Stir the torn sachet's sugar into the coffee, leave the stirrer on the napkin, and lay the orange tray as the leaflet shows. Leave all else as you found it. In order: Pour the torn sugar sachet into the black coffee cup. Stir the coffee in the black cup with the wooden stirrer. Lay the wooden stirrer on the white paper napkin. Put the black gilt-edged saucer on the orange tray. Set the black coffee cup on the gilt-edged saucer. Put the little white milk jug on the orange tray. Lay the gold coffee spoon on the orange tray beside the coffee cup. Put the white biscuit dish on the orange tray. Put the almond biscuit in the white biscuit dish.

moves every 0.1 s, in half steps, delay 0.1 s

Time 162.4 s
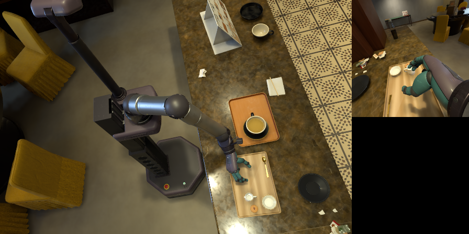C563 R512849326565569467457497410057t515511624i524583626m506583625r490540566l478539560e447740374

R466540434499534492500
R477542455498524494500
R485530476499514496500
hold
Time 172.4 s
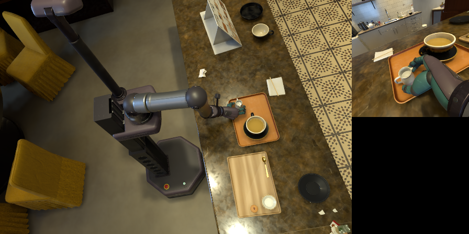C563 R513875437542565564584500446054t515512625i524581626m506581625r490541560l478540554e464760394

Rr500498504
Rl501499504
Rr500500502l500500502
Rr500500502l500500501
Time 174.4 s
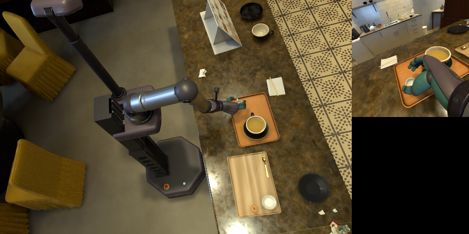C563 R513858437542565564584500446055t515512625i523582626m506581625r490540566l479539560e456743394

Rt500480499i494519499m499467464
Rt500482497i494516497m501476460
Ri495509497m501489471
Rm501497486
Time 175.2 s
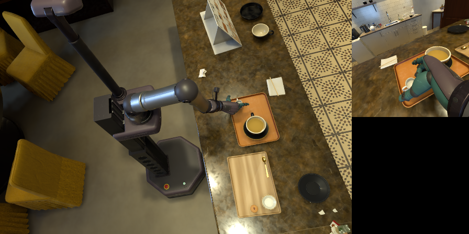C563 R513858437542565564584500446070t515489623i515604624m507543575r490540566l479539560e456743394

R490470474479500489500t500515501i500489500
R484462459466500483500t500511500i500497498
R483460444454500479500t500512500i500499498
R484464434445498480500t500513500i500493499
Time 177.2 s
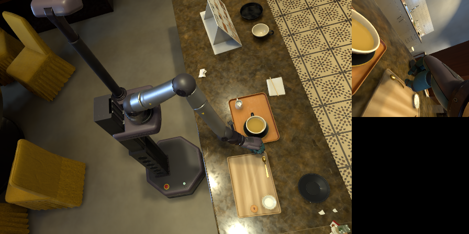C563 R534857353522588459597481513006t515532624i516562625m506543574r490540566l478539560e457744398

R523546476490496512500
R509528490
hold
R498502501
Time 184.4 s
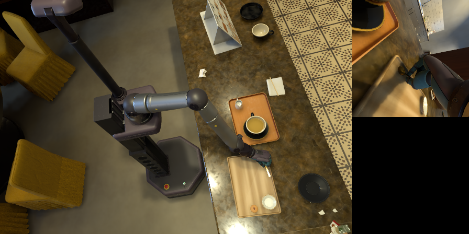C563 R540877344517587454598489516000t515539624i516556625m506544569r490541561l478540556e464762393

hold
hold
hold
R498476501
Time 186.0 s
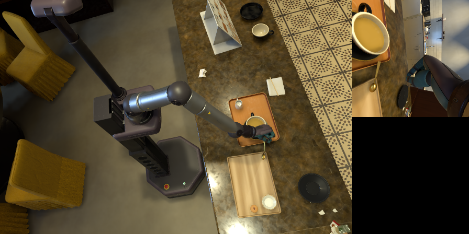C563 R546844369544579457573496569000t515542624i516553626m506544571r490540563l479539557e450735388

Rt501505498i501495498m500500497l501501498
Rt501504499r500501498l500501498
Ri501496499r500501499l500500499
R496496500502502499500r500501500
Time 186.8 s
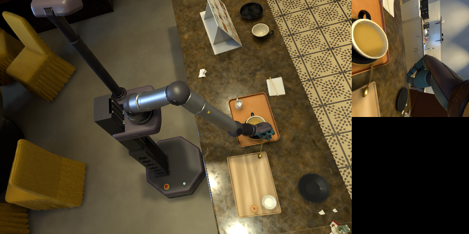C563 R545843371544580460574493567000t515540624i517555625m506544570r490541561l478540556e449734387

R484512491542544493500i499505500m500500502r500500502l500500502
R481518490544548492500r500500502
R477524490545548496500r500500502l500500501
R475528490544548498500r500500502
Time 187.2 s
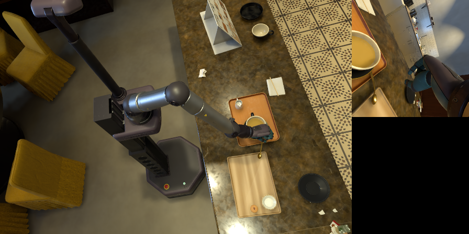C563 R543844369539587470587476543007t515531624i515563625m506544574r490541564l479539559e449734387

R468536489546546502500
R461542487544546505500
R455542483544546509500
R452540482544544514500
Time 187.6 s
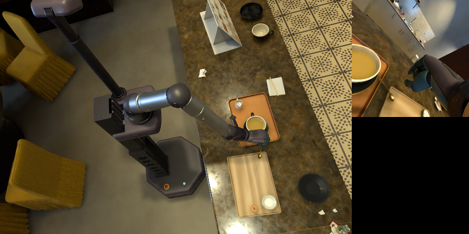C563 R537851368531594487595470505007t515531624i515563625m506544574r490541566l479539559e449737384

R456532480539544519500
R460532479532542522500
R471536485522532519500
R479540491511522513500
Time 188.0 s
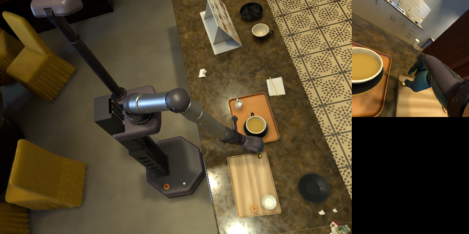C563 R529858365519598502595483474007t515531624i515563625m506544574r490541566l479539559e449737380

R490530495505512507500t500501500
R495514498
hold
hold
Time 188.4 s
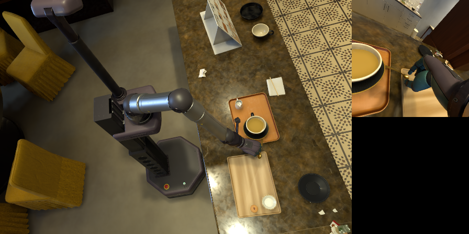C563 R528863364514599504594488467007t515531624i515563625m506544574r490541566l479539559e450739381

hold
R513508506500498500500t500501500i500499500
R529518508t501506499i501495499m500500499r500500499l500501500
R542532514t500501500i499500500m499500500r500499500
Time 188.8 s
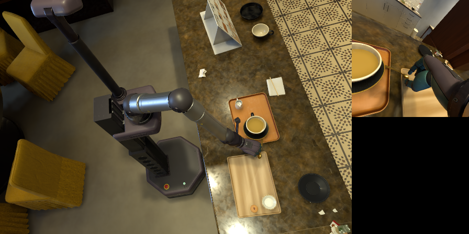C563 R529863364514599504594488467005t515532624i515562625m506544574r490541566l479539559e452741382

R544542514t500505499i500495499m500500499r500500499
R537548512t500498500i500502500m500500501r500500501
R524550508i500501500
R512542504
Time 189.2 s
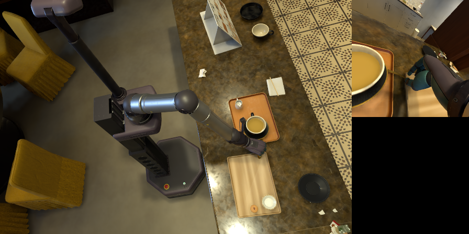C563 R535870366514599504594488468000t515536624i516559625m506544574r490540565l478539559e456748383

R503532501
hold
R498506501
R498500501
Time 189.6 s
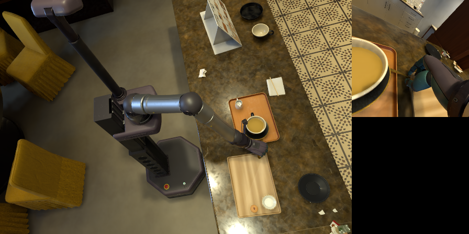C563 R537876367514599504594488468004t515533624i516561625m506544575r490540566l478540559e459753384

hold
hold
Rt500504501i500497501
hold
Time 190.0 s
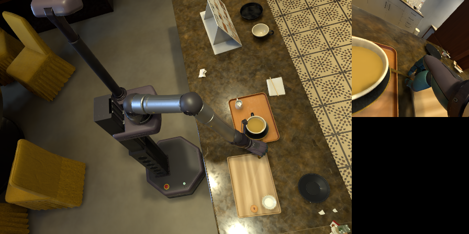C563 R537876367514599504594488468004t515533624i516561625m506544575r490540566l478540559e459754384

Rt499504500i500495500
Rt500506500i501494500
Rt500506500i501494500
Rt500504500i501495499
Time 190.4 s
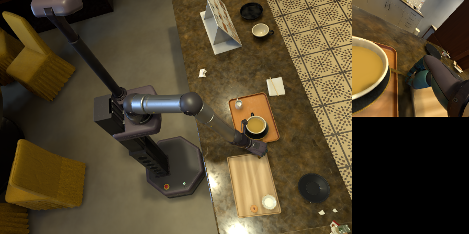C563 R537876367514599504594488468000t515538625i516556627m506544575r490540566l478540559e459754384

Rt500504498i501494498m500500498r500500499
Rm500500497r500500497l501500498
R498500501i500498499m500500497
Rt501506498m500500497r500500497l500500498
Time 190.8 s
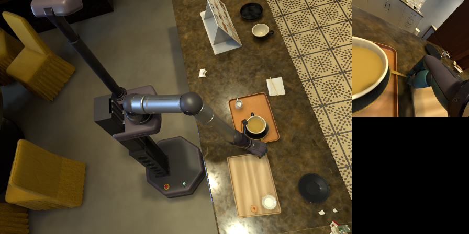C563 R537876367514599504594488468000t515536625i517552626m506544573r490540565l479540559e459753384

Rt502509497i500498499m500500497l500500498
Rt502511496i501497498m500500497r500500497l500500498
Rt502510497m500500497l500501498
Rm500500497r500500497l500501498
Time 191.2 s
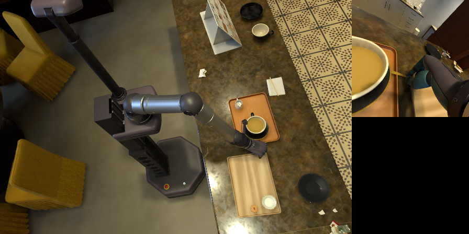C563 R537877367514599504594488468000t515537625i517552626m506544569r490540561l479540555e459754384

Ri500496498m500500497r500501498l500501498
Rr500501498l500501498
hold
hold
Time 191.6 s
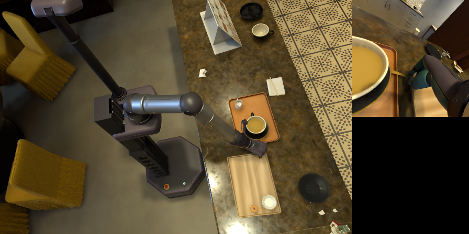C563 R537877367514599504594488468000t515537625i517551625m506544565r490541559l478541553e459754384

R496490495i501497498m500501499r499501499
R495480491
R494470489
R495464493
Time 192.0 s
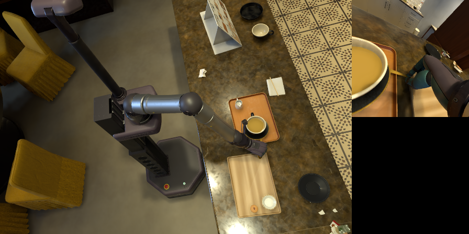C563 R537875366514599504594488468000t515537625i517551625m506545565r490542558l478541553e458752383

R497460497
R497462499
R497474499
R497486499
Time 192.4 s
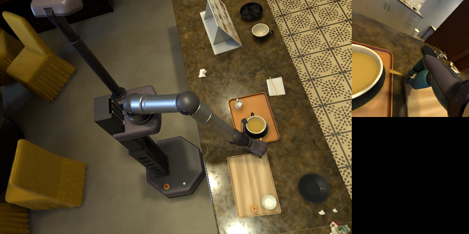C563 R536869365514599504594488468000t515537625i517551625m506545564r490542558l478541553e455747382

hold
hold
R498496501
R498494501t503508498i500499499
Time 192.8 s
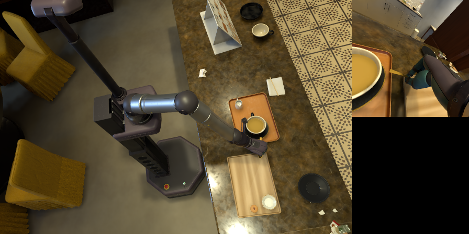C563 R536868365514599504594488468000t515537625i517550625m506545564r490542558l478541553e455747382

R498492501m500499501r500500501
R498492501t502507498i500500499m500499502l501499501
R498492501
Rm500500502r500500501l501499501
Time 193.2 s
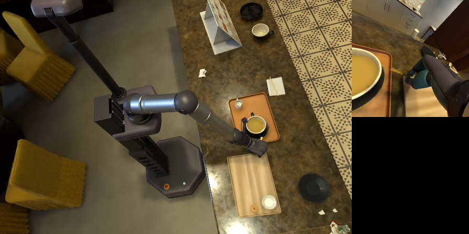C563 R537867365514599504594488468000t516537625i517550625m506544565r490542558l478541553e455746382

R498496501r500500501l500500501
Rr500500501
Rt500506498m500500501r500500501l500500501
hold
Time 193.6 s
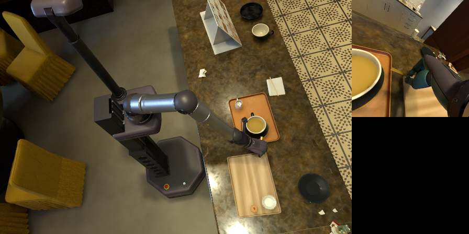C563 R537866365514599504594488468000t516537625i517550625m506544567r490542560l478541554e455746382

hold
R488488502
R478478504
R463470510m500500501r500500501
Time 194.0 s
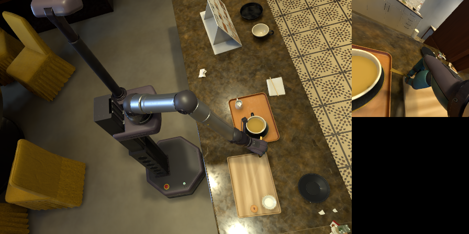C563 R536866365514599504594488468000t515537625i517550625m506544568r490542560l478540555e455745382

R448468515
R431468526
R416470534
R407474543
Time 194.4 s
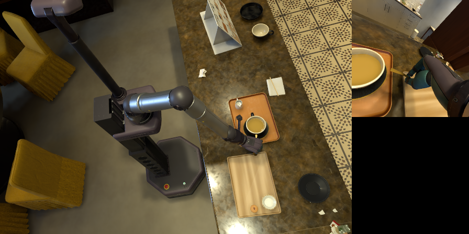C563 R529861367514599504594488468000t515537625i517550625m506544569r490542561l478540555e451738385

R402478552500502500500
R407484559500508500500
R413488563497516499500
R421490568495526498500
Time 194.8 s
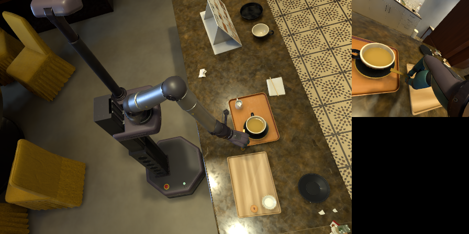C563 R513857376515599504593487466000t515537625i517550625m506544569r490542561l478540555e446729392

R429490574492534495500
R442490573492540495500
R457492572489542493500
R472492566490540495500
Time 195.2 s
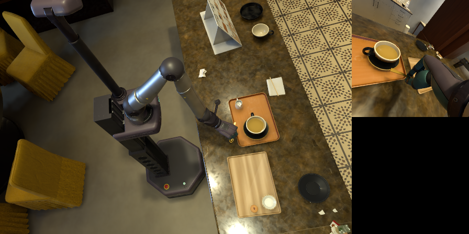C563 R499855389518598497584483448000t515537625i517550625m506544569r490542561l478540555e444726422

R482494565490538495500
R490494559492536495500
R498496556493532494500
R506496551494530496500
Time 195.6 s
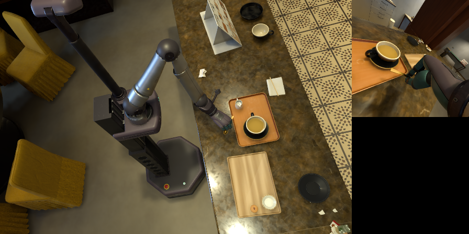C563 R496854399519597487569477432000t515537625i517550625m506544569r490542561l478540555e437730446

R511498547494530496500
R515498546494530496500e489520538
R519500544494530496500e503516518
R525498544494534496500e513518506
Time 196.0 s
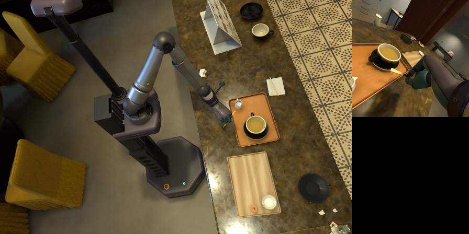C563 R498854408520596480556472422000t515537625i517550625m506544569r490542561l478540555e434734454

R532498546494536496500e523524500
R539500547493538494500e532534499
R547500546493538494500e536544499
R560500546492540495500e545560500
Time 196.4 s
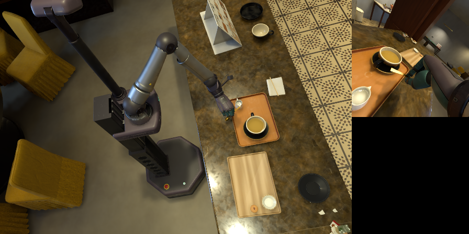C563 R504853415518595473540468414000t515537625i517550625m506544569r490542561l478540555e437737455

R573500545492542495500e552576502
R583502544492540495500e556590500
R588506542494534496500e557600498
R591510532497524497500
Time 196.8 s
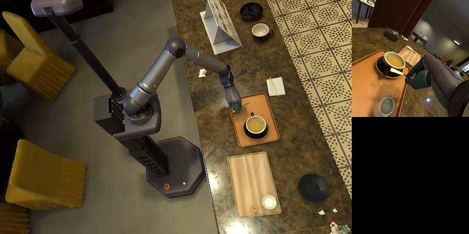C563 R517854424513592463514462409000t515537625i517550625m506544569r490542561l478540555e448753455

R590514524499514496500
R577528512
R562542505
R540556500
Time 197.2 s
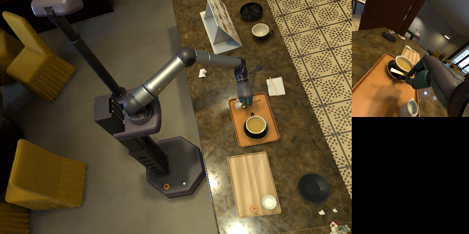C563 R531856428510591461505460408000t515537625i517550625m506544569r490542561l478540555e454766453

R525562497
R512556498
R503544497
R499526498
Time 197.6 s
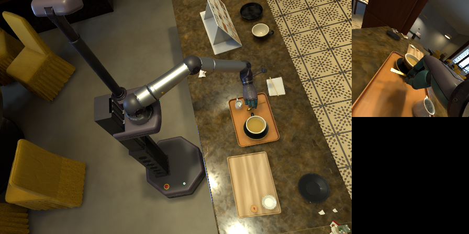C563 R537867428510591461505460408000t515537625i517550625m506544569r490542561l478540555e458781450

hold
hold
hold
hold
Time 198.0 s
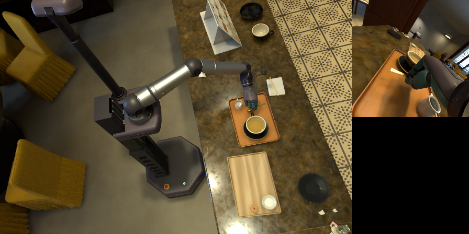C563 R537870428511591461506460408000t515537625i517550625m506544569r490542561l478540555e458782450

hold
hold
R498498494
hold
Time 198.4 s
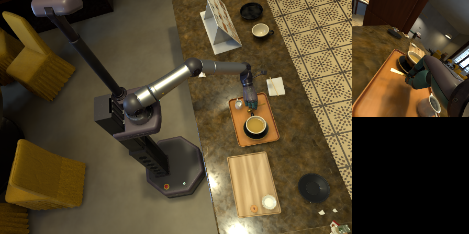C563 R537870428511591461506460408000t515537625i517550625m506544569r490542561l478540555e458782450

hold
hold
hold
R497508499
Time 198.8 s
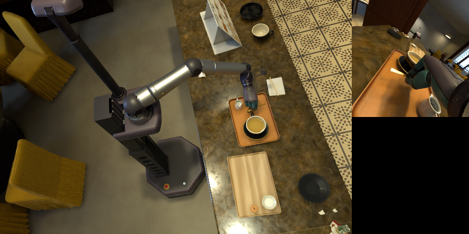C563 R537870428511591461506460408000t515537625i517550625m506544569r490542561l478540555e459782450

R497520499
R497532497
R497534497
R497528497e501538504
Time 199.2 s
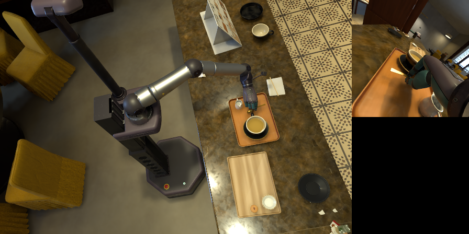C563 R537873428511591461506460408000t515537625i517550625m506544569r490542561l478540555e459785450

R497520499
R499510498
hold
hold
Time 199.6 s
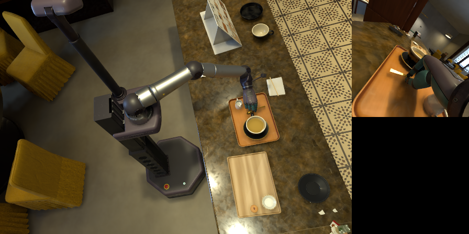C563 R537877428511591461506460408000t515537625i517550625m506544569r490542561l478540555e458789450

R497498497
hold
hold
Rt501505499
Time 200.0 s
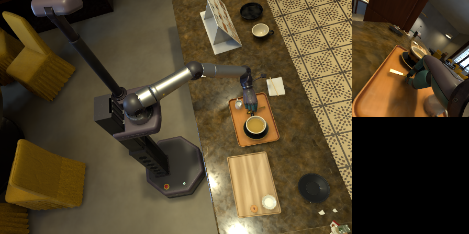C563 R537877428511591461506460408000t515537625i517550625m506544569r490542561l478540555e459789450

Rt500502499
Rt500499500i500501500
Rt500497500i499503501
Rt500496500i499506502
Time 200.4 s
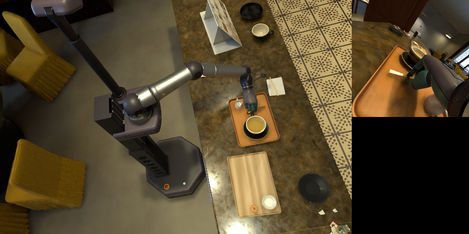C563 R537877428511591461506460408000t515535625i517550625m506544569r490542561l478540555e458789450

Rt500491499i497519501m500500502r500500502l500500502
Rt500490500i498515501m500500504r500499503l501499503
Rt500490500i499506499r500499503
Rt500492500i500499499r500499503l501499502
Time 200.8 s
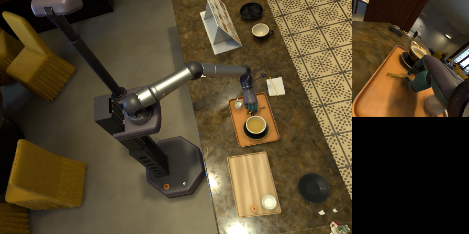C563 R537877428511591461506460408008t515530624i515564627m506544571r490541563l478540557e458789450

Rt500493500m500500501l500500502
Ri500498500m500500501
Ri500499500l500500501
R497498499t499495502
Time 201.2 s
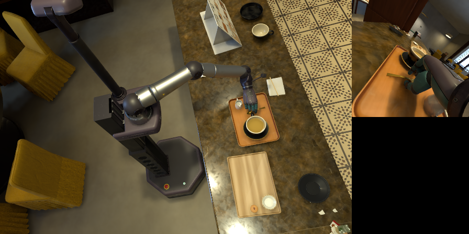C563 R537877428511591461506460408011t516527623i515562626m506544574r490540566l479539559e459789450

R497488499
R497474499
R497452499t499497501
R497434497t500505500
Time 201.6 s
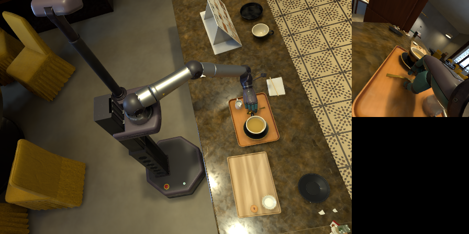C563 R537875428511591461506460408015t515522625i515562626m506544574r490540566l479539560e458786451

R497430497t500509500
R499438496
R499458496t500505500
hold
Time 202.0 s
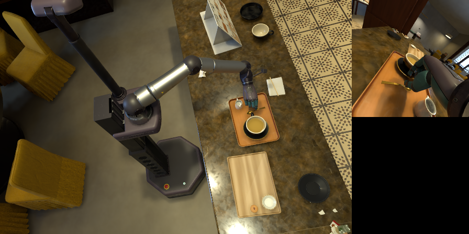C563 R537865428511592461506461408008t515529625i515562626m506544574r490540566l479539560e458777451

hold
hold
R501474491499500496500t500497499i500503499
R506446483496500489500t500485499i500515499e488466509
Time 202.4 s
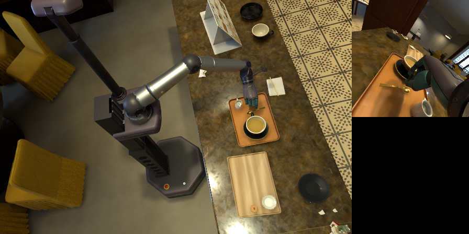C563 R537862428511591461506460408006t515531625i515562626m506544574r490540566l479539560e458775451

R511414462493500477500t500474500i499527500
R512398440491500465500t500469500i499531500
R510394407492498456500
R504404381493494453500e469410497
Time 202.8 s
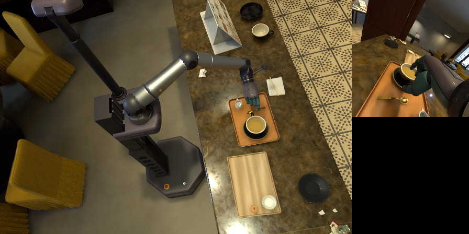C563 R539851423521588458501457410044t515507625i514588626m506544574r490540566l479539560e455766452

R493430357496492456500e472424493
R482456344500490461500e480448493
R473482337503492467500e492472490
R470500334503494473500e506496487
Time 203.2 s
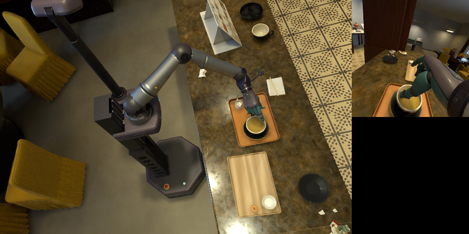C563 R540837401545579458493456411060t515496624i514597625m506544574r490540566l479539560e450752451

R470512334505498479500e519516482
R470522336506500483500e529530474
R471528338510502486500e537538462
R473532337513506489500e542540448
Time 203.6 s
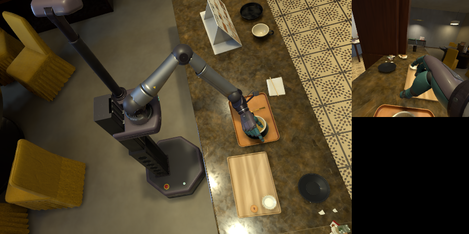C563 R537838373557572461490460409060t515496624i514597625m506544574r490540566l479539560e452752448

R475536336519510493500e546534425
R479538337522514496500e547526399
R484540337527518498500e542506362
R489542340530522501500e532490323
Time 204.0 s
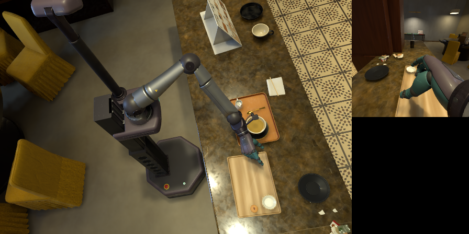C563 R533845341559574466482471406060t515496624i514597625m506544574r490540566l479539560e462759430

R494546342534526504500e515484291
R497548345534530506500
R498548360533530507500
R500546380530528506500
